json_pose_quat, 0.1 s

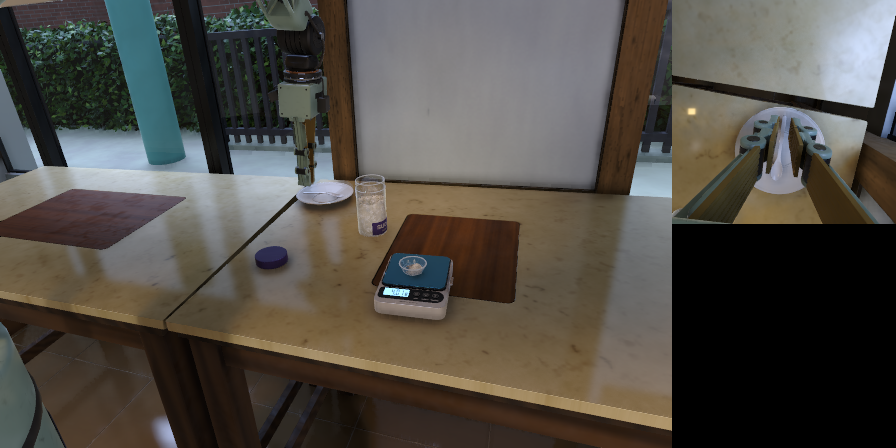R 965 35 67, 0 9 -100, 100 4 0, 16. Camera -73 -473 476, 83 35 -43, 35 -93 -9
{"arm": {"position": [0.965, 0.035, 0.067], "rotation": [0.030, -0.693, -0.719, -0.032], "gripper": 0.016}}

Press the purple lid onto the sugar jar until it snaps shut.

{"arm": {"position": [0.958, 0.034, 0.069], "rotation": [0.031, -0.693, -0.719, -0.028], "gripper": 0.056}}
